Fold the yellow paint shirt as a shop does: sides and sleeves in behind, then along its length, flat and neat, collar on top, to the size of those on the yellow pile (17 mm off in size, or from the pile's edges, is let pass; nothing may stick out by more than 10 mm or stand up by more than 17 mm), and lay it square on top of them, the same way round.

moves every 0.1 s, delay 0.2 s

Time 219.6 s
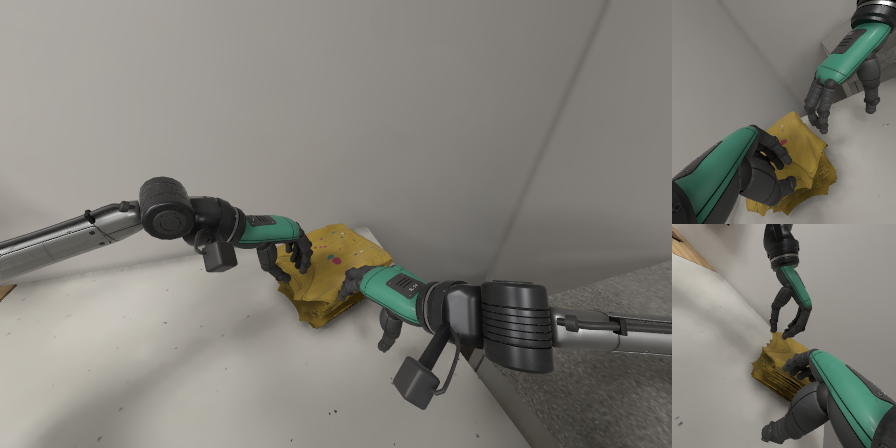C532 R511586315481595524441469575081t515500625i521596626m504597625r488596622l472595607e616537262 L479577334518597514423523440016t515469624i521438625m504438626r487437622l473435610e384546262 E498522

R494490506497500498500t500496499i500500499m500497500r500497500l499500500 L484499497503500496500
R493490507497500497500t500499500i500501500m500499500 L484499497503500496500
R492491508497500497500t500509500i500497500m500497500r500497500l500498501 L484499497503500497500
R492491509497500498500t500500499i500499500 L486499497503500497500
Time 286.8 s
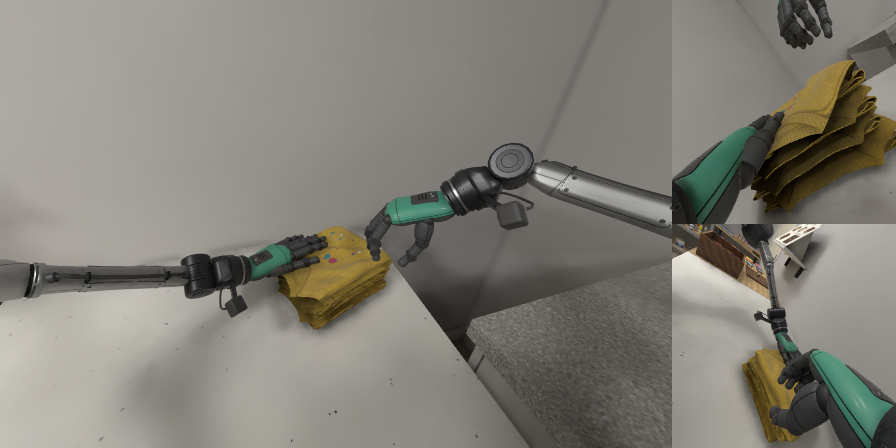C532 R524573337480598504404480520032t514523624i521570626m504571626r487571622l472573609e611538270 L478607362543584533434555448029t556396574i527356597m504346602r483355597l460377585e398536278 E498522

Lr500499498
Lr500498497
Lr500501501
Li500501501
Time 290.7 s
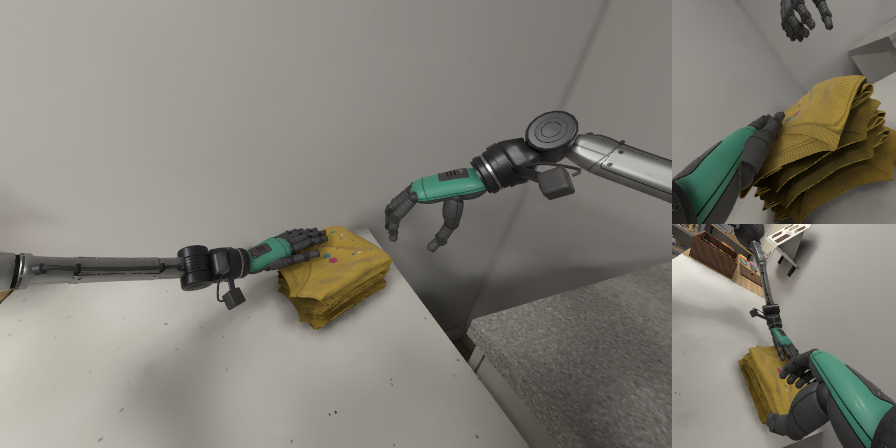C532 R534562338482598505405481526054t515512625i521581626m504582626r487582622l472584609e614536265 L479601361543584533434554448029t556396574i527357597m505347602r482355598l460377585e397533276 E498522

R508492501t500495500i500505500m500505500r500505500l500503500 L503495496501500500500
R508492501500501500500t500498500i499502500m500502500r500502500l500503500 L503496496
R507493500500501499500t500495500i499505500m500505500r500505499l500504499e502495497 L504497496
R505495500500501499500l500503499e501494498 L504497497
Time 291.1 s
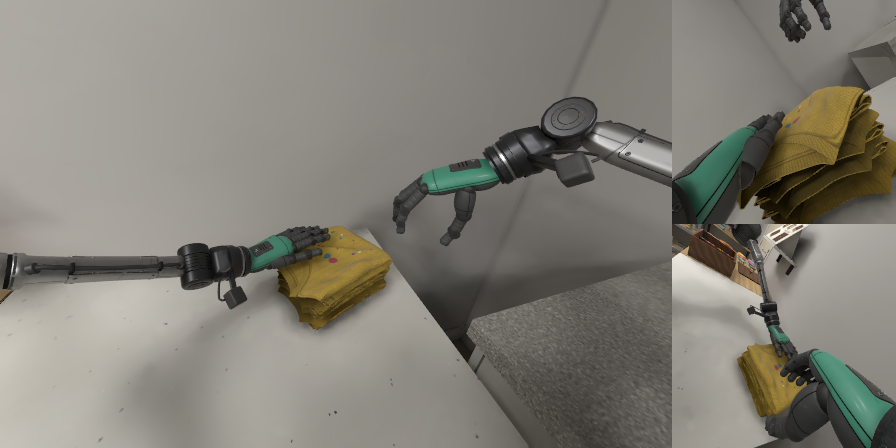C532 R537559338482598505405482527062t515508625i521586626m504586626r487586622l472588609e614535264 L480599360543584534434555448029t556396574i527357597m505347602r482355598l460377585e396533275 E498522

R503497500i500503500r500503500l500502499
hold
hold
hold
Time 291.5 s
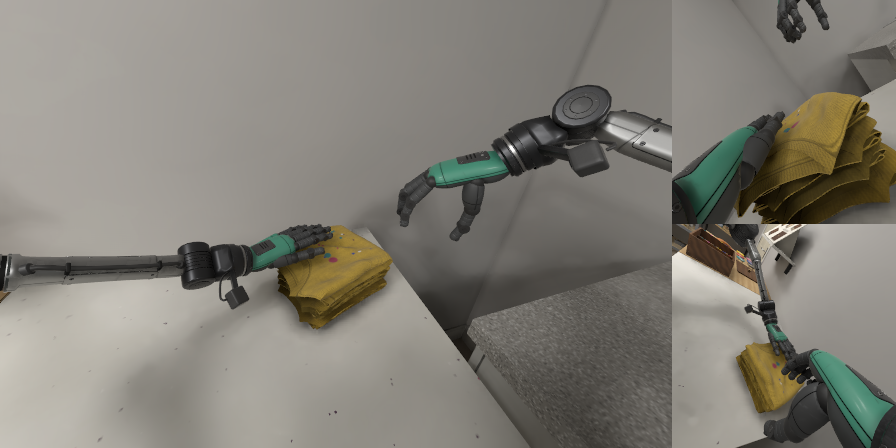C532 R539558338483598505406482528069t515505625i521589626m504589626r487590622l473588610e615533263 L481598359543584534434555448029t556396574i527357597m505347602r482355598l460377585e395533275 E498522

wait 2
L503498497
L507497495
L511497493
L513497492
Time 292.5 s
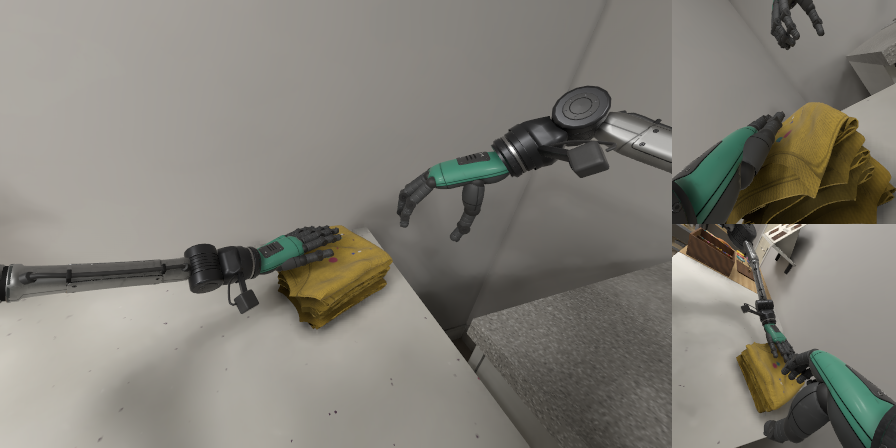C532 R539558338483598505406482528069t515505625i521589626m504589626r487590622l473588610e615533263 L487597355543584534434554448029t556396574i527357597m505347602r482355598l460377585e393540273 E498522

L516498488
L517498487
L517500487
L516500487
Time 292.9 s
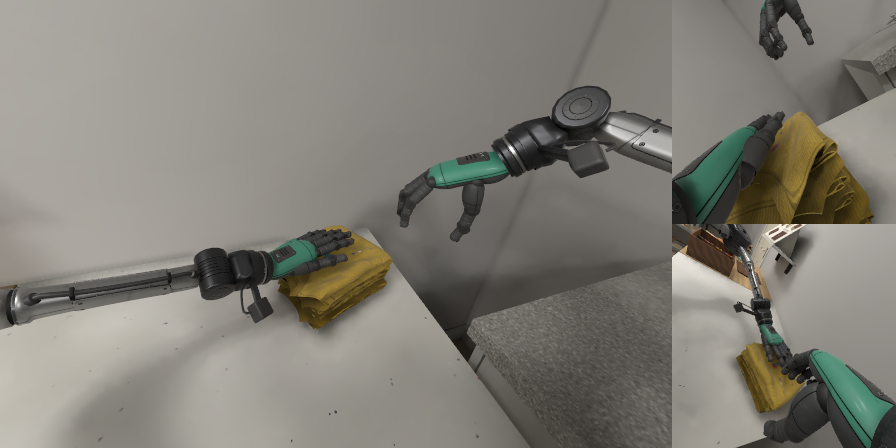C532 R539558338483598505406482528069t515505625i521589626m504589626r487590622l473588610e615533263 L494596350542584533433554448029t556396574i527357597m505347602r482355598l460377585e392550271 E498522

L515501487
L514502488
L513503489
L512504490
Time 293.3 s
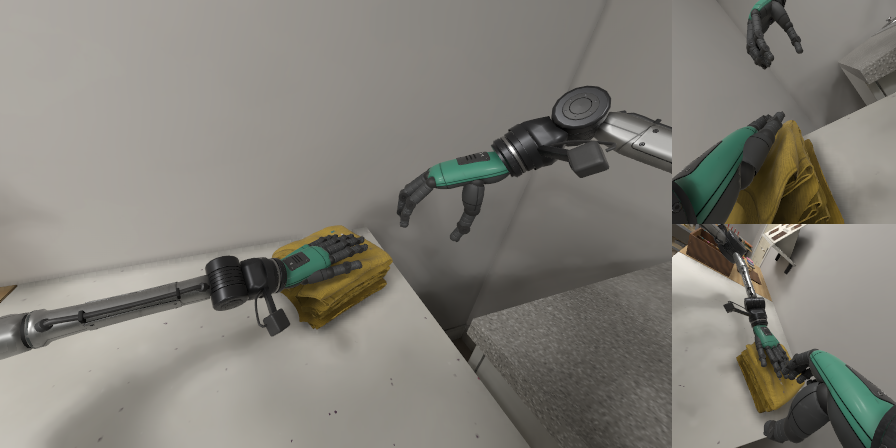C532 R539558338483598505406482528069t515505625i521589626m504589626r487590622l473588610e615533263 L500597345542584533433554448029t556396574i527357597m505347602r482355598l460377585e394558270 E498522

L510505491
L507504493
L504502495
hold
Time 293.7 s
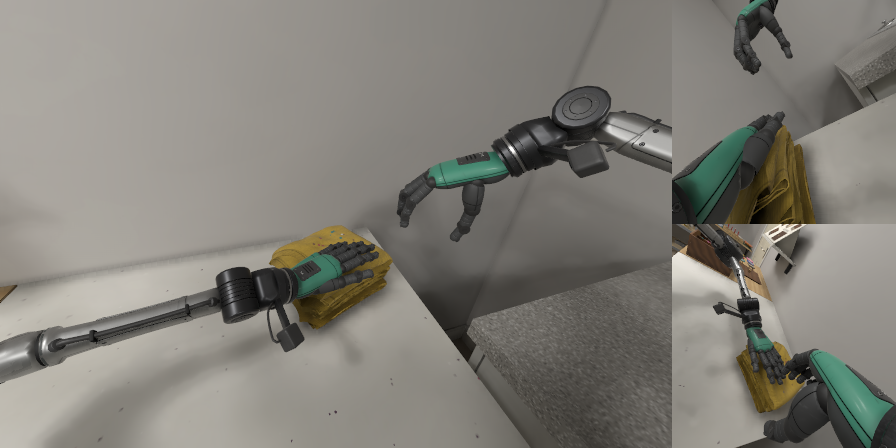C532 R539558338483598505406482528069t515505625i521589626m504589626r487590622l473588610e615533263 L505599341542584533433554448029t556396574i527357597m505347602r482355598l460377585e395563269 E498522

hold
hold
L500501500
L500504500
L500506500
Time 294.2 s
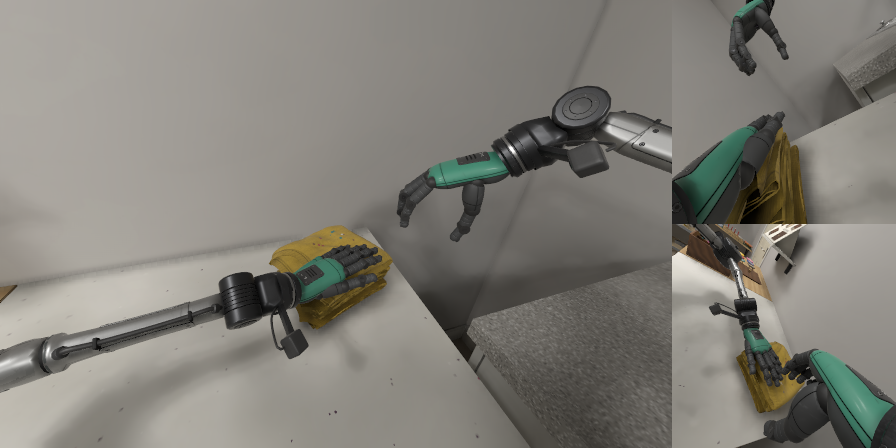C532 R539558338483598505406482528069t515505625i521589626m504589626r487590622l473588610e615533263 L505599340542584533433554448029t556396574i527357597m505347602r482355598l460377585e395564269 E498522

L500507500
L500507500
L500507500
L500507500
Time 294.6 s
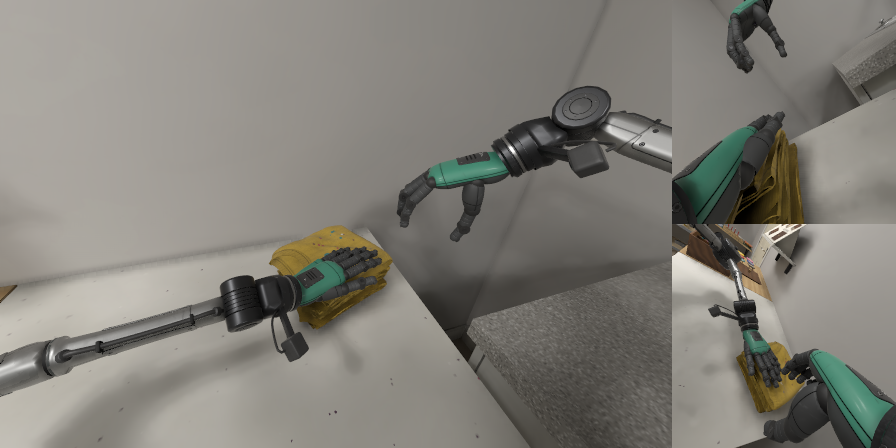C532 R539558338483598505406482528069t515505625i521589626m504589626r487590622l473588610e615533263 L505602340542584533433554448029t556396574i527357597m505347602r482355598l460377585e396565269 E498522

L500507500
L500507500
L500507500
L500507499
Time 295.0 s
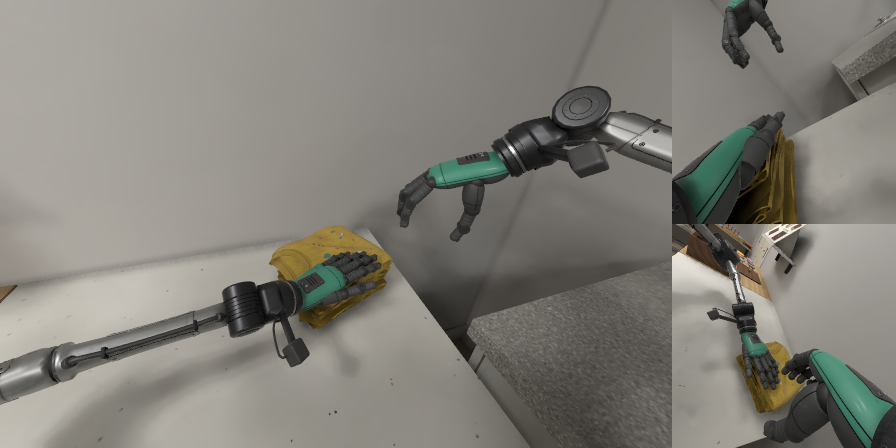C532 R539558338483598505406482528069t515505625i521589626m504589626r487590622l473588610e615533263 L505605340542584533433554448029t556396574i527357597m505347602r482355598l460377585e396567269 E498522

L500506500
L500505500m499500500
L499505500
L499506500
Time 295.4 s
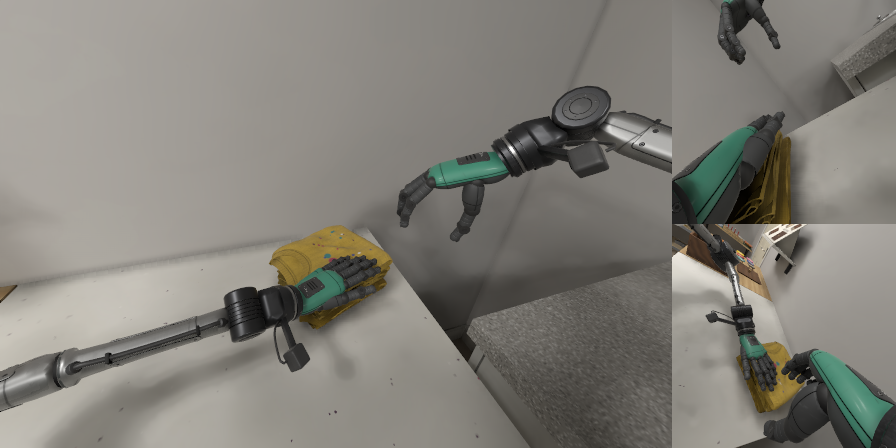C532 R539558338483598505406482528069t515505625i521589626m504589626r487590622l473588610e615533264 L506607340542584533433554448029t556396574i527357597m505346602r482355598l460377585e397568268 E498522

L499507500
L500508500
hold
L499508501m500501501
hold
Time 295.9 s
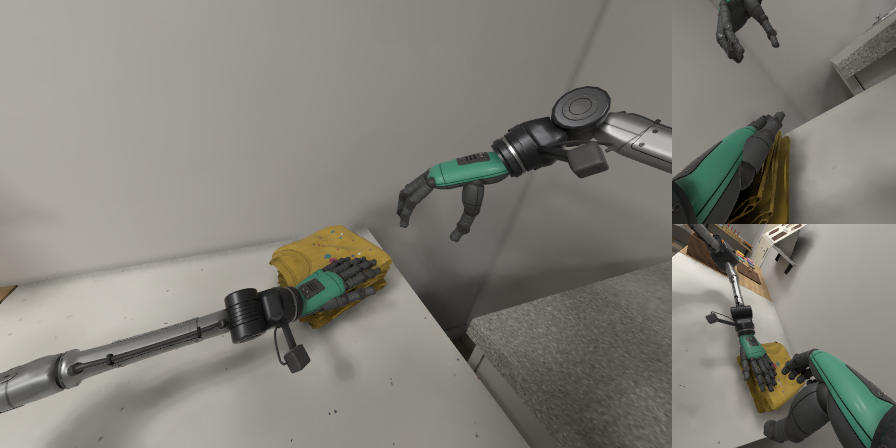C532 R539558338483598505406482528069t515505625i521589626m504589626r487590622l473588610e615533264 L506607340542584533433554448030t556396574i527357597m504346601r482355597l460377585e397569269 E498522

L499509501
hold
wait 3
Lm500501502r501501501
hold
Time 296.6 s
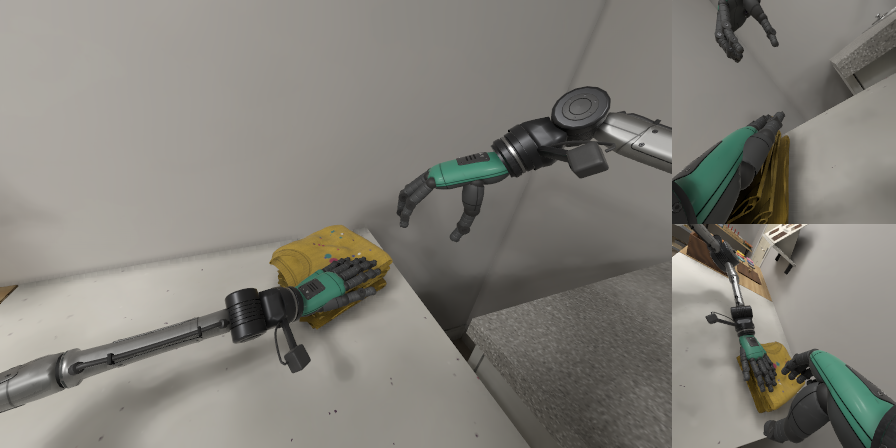C532 R539558338483598505406482528069t515505625i521589626m504589626r487590622l473588610e615533264 L505608340542585533433553448029t556396574i527357597m504346601r482355597l460377585e397568269 E498522

Lm500502502
hold
hold
Lr500501500
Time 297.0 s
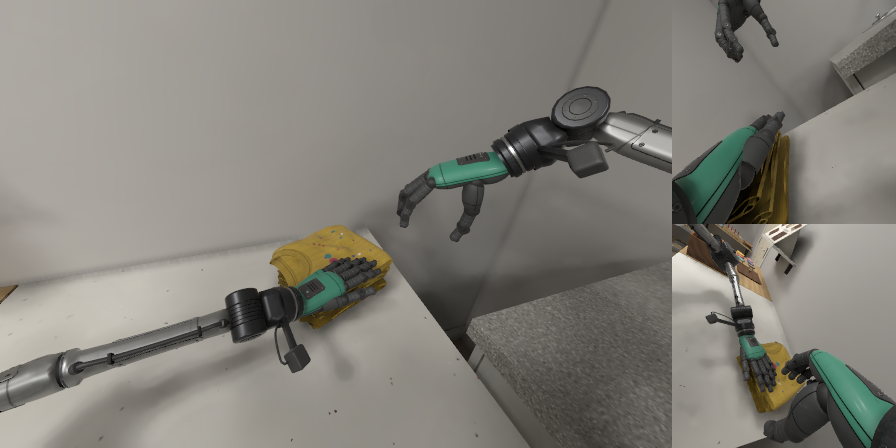C532 R539558338483598505406482528069t515505625i521589626m504589626r487590622l473588610e615533264 L505608340542585533433553448029t556396574i527357597m504347602r483355597l460377585e397568269 E498522

hold
hold
hold
Lr500501501
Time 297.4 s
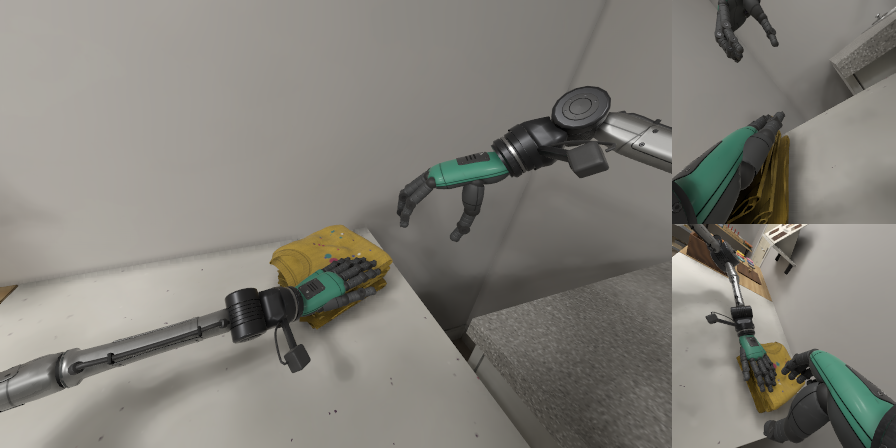C532 R539558338483598505406482528069t515505625i521589626m504589626r487590622l473588610e615533264 L505608340542585533433553448029t556396574i527357597m504347602r483356597l460377585e397568269 E498522

Lr500501502
hold
Lt500501500
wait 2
L500502501t501500500r499500501
L499494501t499499500
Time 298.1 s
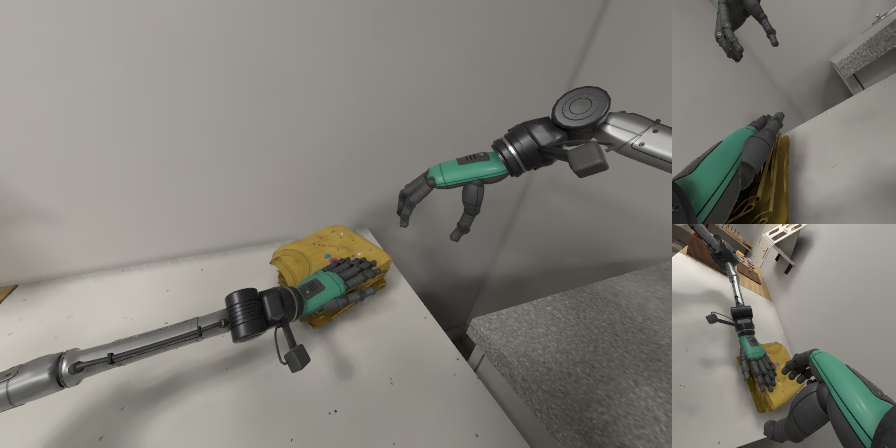C532 R539558338483598505406482528069t515505625i521589626m504589626r487590622l473588610e615533264 L505608340542585533433553448030t555397574i527357597m504347602r483356598l460377585e397568269 E498522

L499488501500499499500t499499500l500500501
L499483501500498500500t500499500r500501500
L499481500499497501500m500500499
L497482501497496503500m500499499r501500500l500499499
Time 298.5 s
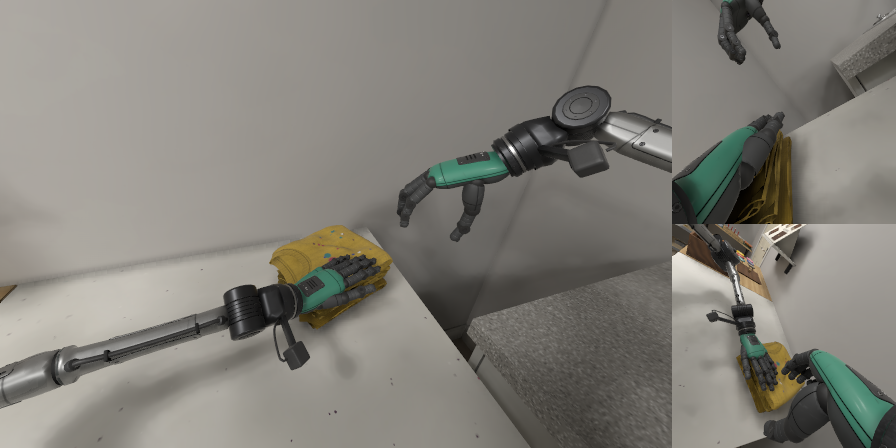C532 R539558338483598505406482528069t515505625i521589626m504589626r487590622l473588610e615533263 L505604340542585533434553447029t555396574i527357597m504347603r482356598l460377585e396567268 E498522

L495483503496496504500t501500500r501501500l500499498
L493483504496495504500t500501500r500497496
L491484505495495504500
L490485505495494505500t498499500l500499499
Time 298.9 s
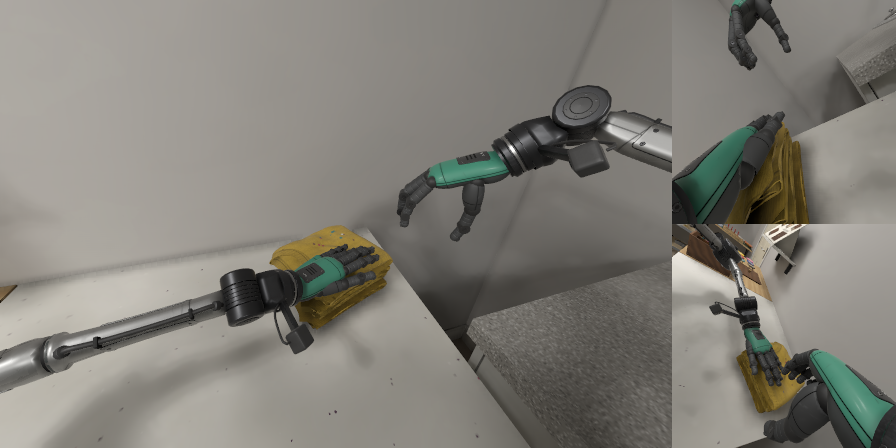C532 R539558338483598505406482528069t515505625i521589626m504589626r487590622l473588610e615533263 L503597341536588532435548442030t557396574i527357597m504346602r483359603l460377586e396562270 E498522

L491485505495493505500t499499500
L492486504494491505500t499499500l499498498
L492486505493491505500t501500500l499498498
L491486505493490505500
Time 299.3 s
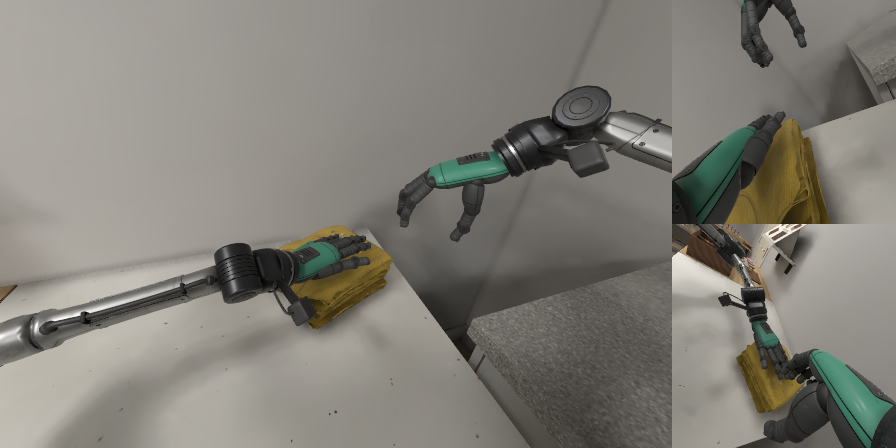C532 R539558338483598505406482528069t515505625i521589626m504589626r487590622l473588610e615533263 L499591343528592528438540432029t556396574i527357597m504347602r483358602l460377585e396558272 E498522

L491487506493490505500
L492489505493491505500t499500500l500501500e505487509
L492489505494491504500l500501501e506487508
L492490505494491504500
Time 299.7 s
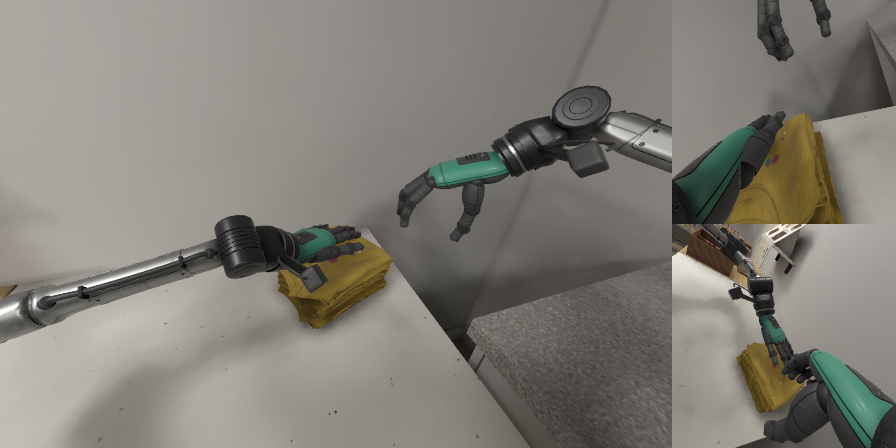C532 R539558338483598505406482528069t515505625i521589626m504589626r487590622l473588610e615533263 L495585345517596521447527420030t556396574i527357597m504347602r483358601l460376584e398553276 E498522

L492490505494492504500
L493493504494493504500
L493494504495493504500
L494495504496493503500
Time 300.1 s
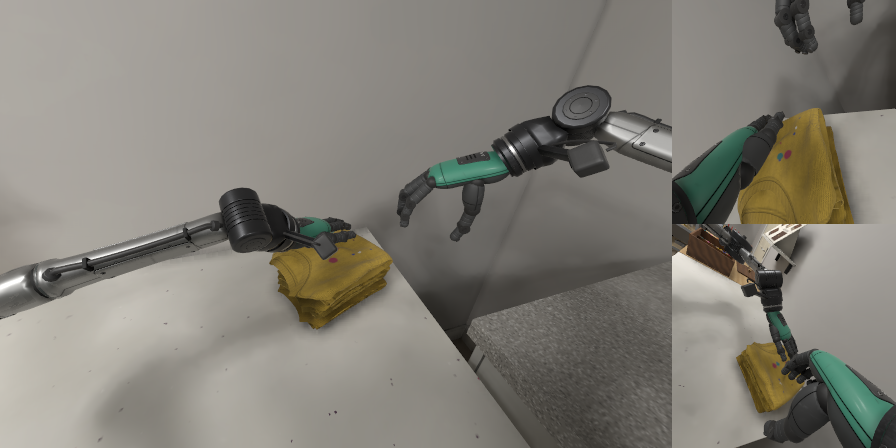C532 R539558338483598505406482528069t515505625i521589626m504589626r487590622l473588610e615533263 L492582346510598515455518413030t556396574i527357597m504347602r483358601l460377585e400549278 E498522

L495496503496494503500
L495496503497496502500
L497498502498498501500
L499499500
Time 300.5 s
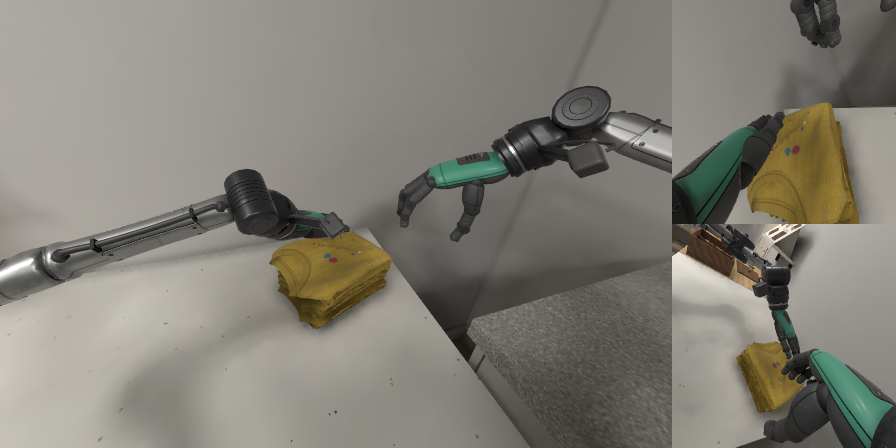C532 R539558338483598505406482528069t515505625i521589626m504589626r487590622l473588610e615533263 L489580348505599509462510408030t556396574i527357597m504347602r483358601l460377585e403547280 E498522

hold
hold
L498498501500497500500
L495496503499494500500
